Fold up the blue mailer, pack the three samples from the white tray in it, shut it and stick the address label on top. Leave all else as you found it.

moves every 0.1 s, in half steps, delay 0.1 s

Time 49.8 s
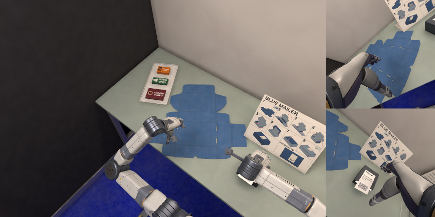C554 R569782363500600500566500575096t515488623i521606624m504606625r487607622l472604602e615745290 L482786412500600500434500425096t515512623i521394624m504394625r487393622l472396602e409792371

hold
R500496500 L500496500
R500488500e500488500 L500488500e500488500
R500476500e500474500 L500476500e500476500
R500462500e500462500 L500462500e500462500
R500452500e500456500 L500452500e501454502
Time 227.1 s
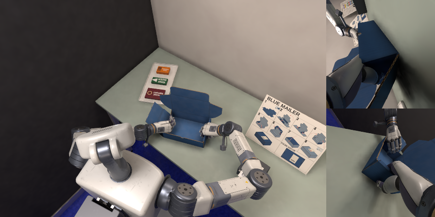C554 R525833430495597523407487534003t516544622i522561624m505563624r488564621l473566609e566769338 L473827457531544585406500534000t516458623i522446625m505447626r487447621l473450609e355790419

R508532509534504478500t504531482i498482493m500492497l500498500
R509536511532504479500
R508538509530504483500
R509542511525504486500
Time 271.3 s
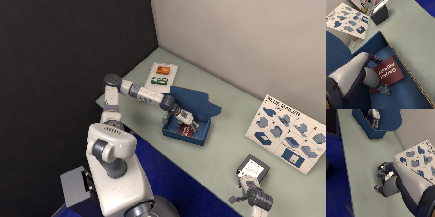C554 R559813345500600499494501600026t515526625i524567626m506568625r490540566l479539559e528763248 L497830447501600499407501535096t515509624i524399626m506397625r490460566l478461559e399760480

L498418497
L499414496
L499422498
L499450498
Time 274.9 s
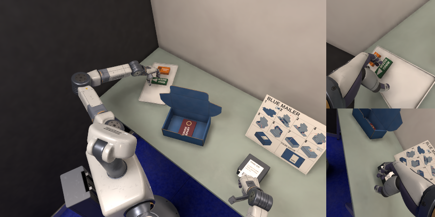C554 R559813345500600499494501600026t515526625i524567626m506568625r490540566l479539559e528763248 L449813531501600501440501420068t515495624i523412626m506411625r490460566l478461560e366740467

L524540563500458500500
L525542565502458499500
L523538561503460501500
L516526540503474501500
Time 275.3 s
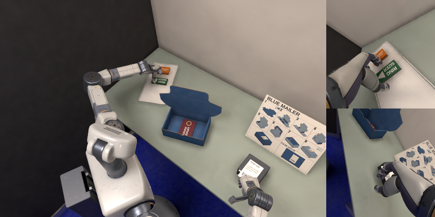C554 R559813345500600499494501600026t515526625i524567626m506568625r490540566l479539559e528763248 L453822545501600501468501405068t515495624i523412626m506411625r490460566l478461560e380749475

L508510516500488500500
hold
hold
hold
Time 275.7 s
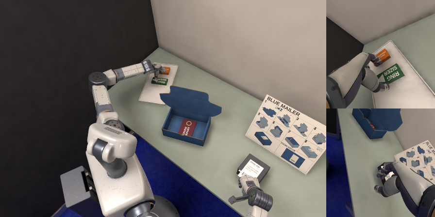C554 R559813345500600500493501600026t515526625i524567626m506568625r490540566l479539559e528763248 L454823547501600501474501404068t515495624i523412626m506411625r490460566l478461560e383751476

L503524498t500497500m500502500r500500499
L504548499501498502500t500492500i500503500m500504500r500500498l501500499
L502560499t500497500i500501500m500502500r500500499l501500500
L503552501t500502500m500499500r500500501
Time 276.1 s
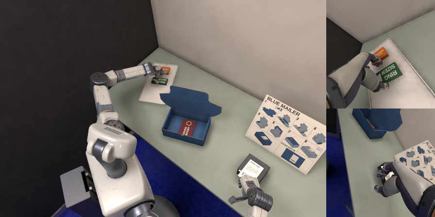C554 R559813345500600499494501600026t515526625i524567626m506568625r490540566l479539559e528763248 L455831547500600502474502403061t515490625i523413626m506414625r490460565l479461559e385753477

L500534500r500500501l500500501
hold
Lt500502500
hold
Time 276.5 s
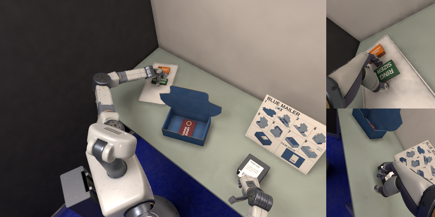C554 R559813345500600500494500600026t515526625i524567626m506568625r490540566l479539559e528763248 L455835547500600502474502403065t515493624i523413626m506412625r490460566l479461560e386754477

hold
Lt500489500i500511500m500512500
hold
Li500511500m500512500
Lt501491500i500506500
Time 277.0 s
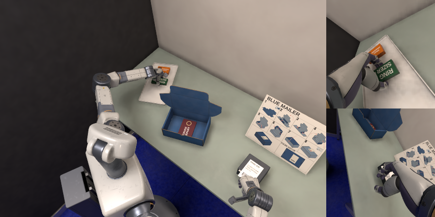C554 R559813345500600500494500600026t515526625i524567626m506568625r490540566l479539559e528763248 L455834547500600501474501403048t514486625i523423626m506423626r490460566l479461560e386754477

Lt501499500i500501500m500501500
L498504501t501492499i500503499m500503499r500500498l500500498
Lt501485498i499506499m500506498r500500497
Lt501482497i499508498m500508497r500500497l501500497
Lt501481497i499510499m500510498r500500497
Lt501481497r500500497l501499497
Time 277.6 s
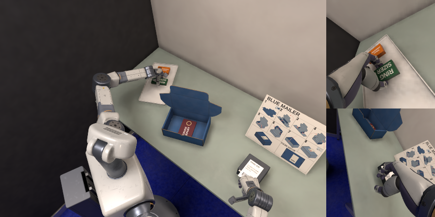C554 R559813345500600500494500600026t515526625i524567626m506568625r490540566l479539559e528763248 L455835547500600501474501403045t515485624i523425625m507425625r490460563l479461557e386754477

Lr500500497
Lr500500497l500500498
Lr500499497l500500498
L499498503
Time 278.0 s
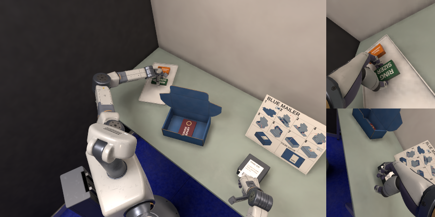C554 R559813345500600500494500600026t515526625i524567626m506568625r490540566l479539559e528763248 L455835547500600501474501403045t515485624i523426626m507426626r490460559l479460554e386754477

L499470503r500499498l500499498
L500436500
L498406482502508499500
L494400461502518499500r500499499l500499499
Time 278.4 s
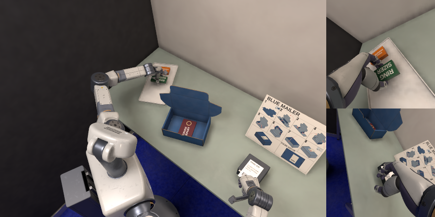C554 R559813346500600499494501600026t515526625i524567626m506568625r490540566l479539559e528763248 L455827547500600502474502403045t515485624i523426626m507425626r490459557l478459552e384753477

L490418440500528500500
L490438426497536499500e437464469
L487456418497542499500m499509497r499499499
L487458413499544498500
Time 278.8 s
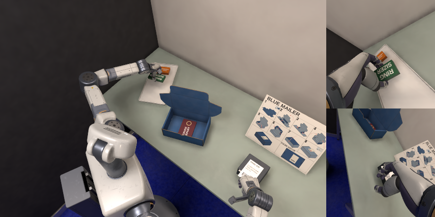C554 R559813345500600499494501600026t515526625i524567626m506568625r490540566l479539559e528763248 L453810533501600502452502412045t515485624i523426626m507426626r490458556l478458551e370743470

L487460413500542500500
L488460412500542500500
L488462415498542501500
L488462415497544499500e454480458
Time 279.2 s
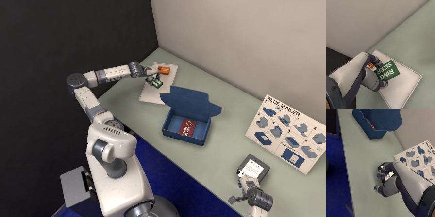C554 R559813345500600500494500600026t515526625i524567626m506568625r490540566l479539559e528763248 L450803518501600502432503427045t515485624i523426626m506426625r490458556l478458551e362738464

L488460415497544499500e457488459
L488460415499542498500
L487460413500542500500
L489460414498542501500
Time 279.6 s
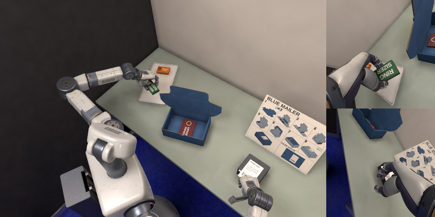C554 R559813345500600500494500600026t515526625i524567626m506568625r490540566l479539559e528763248 L447795499502600502412502453045t515485624i523426626m506426625r490458556l478458551e351733454

L491462413497544499500
L492464414497544499500
L495466415497544499500
L499466415498542501500
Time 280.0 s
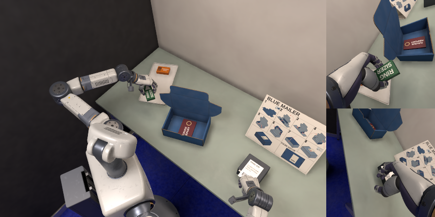C554 R559813345500600500494501600026t515526625i524567626m506568625r490540566l479539559e528763248 L446787481502600501402502481045t515485624i523426626m506426625r490458556l478458551e345734447

L505470413498542501500
L510474412498542501500
L520482413499542498500e506524513
L532490413499542498500
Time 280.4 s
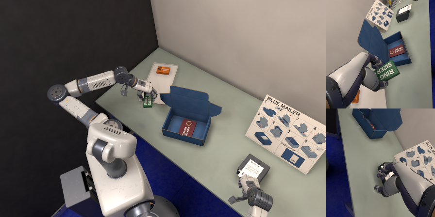C554 R559813345500600499494501600026t515526625i524567626m506568625r490540566l479539559e528763248 L447782466501600501400501505045t515485624i523426626m506426625r490458556l478458551e344736446

L552504419497540499500
L570520428498536501500
L588540445498526501500
L596552464500516500500
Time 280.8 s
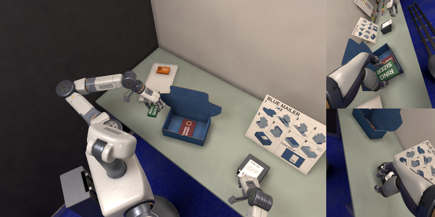C554 R559813345500600499493501600026t515526625i524567626m506568625r490540566l479539559e528763248 L460785450501600500406501533045t515485624i523426626m506426625r490458556l478458551e356740460

L602562481
L602566491499502498500
L602568496
L599568498
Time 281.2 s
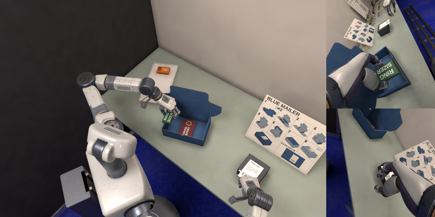C554 R559813345500600499493501600026t515526625i524567626m506568625r490540566l479539559e528763248 L480798447501600499407502536045t515485624i523426626m506426625r490458556l478458551e377747474

L593574497
L578578499
L552584502
L525588505t500481497i500509498m500508498r500499500
